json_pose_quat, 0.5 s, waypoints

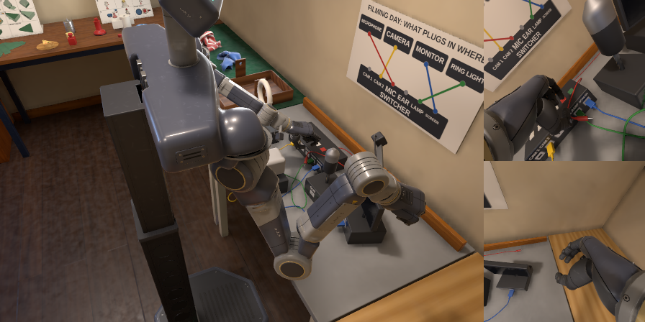R 443 -329 362, 24 35 -90, 82 -57 0, 29, tips 15 25 124, 23 69 126, 6 69 125, -10 40 66, -21 39 60. L 527 199 120, 32 -8 -95, -89 32 -32, 10, tips 17 -29 107, 18 -65 108, 7 -43 74, -10 -40 66, -21 -39 60. Base. Camera -101 -713 1011, 26 70 -67, 93 -36 -1
{"right": {"position": [0.443, -0.329, 0.362], "rotation": [0.103, -0.865, -0.452, -0.194], "gripper": 0.029, "thumb": [0.015, 0.025, 0.124], "index": [0.023, 0.069, 0.126], "middle": [0.006, 0.069, 0.125], "ring": [-0.010, 0.040, 0.066], "little": [-0.021, 0.039, 0.060]}, "left": {"position": [0.527, 0.199, 0.120], "rotation": [0.108, -0.571, 0.805, -0.125], "gripper": 0.010, "thumb": [0.017, -0.029, 0.107], "index": [0.018, -0.065, 0.108], "middle": [0.007, -0.043, 0.074], "ring": [-0.010, -0.040, 0.066], "little": [-0.021, -0.039, 0.060]}, "base": [0.000, 0.000, 0.000]}

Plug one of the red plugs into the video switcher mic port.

{"right": {"position": [0.443, -0.329, 0.363]}, "left": {"position": [0.526, 0.201, 0.101], "rotation": [0.117, -0.423, 0.878, -0.190], "gripper": 0.011, "thumb": [0.017, -0.028, 0.107]}}
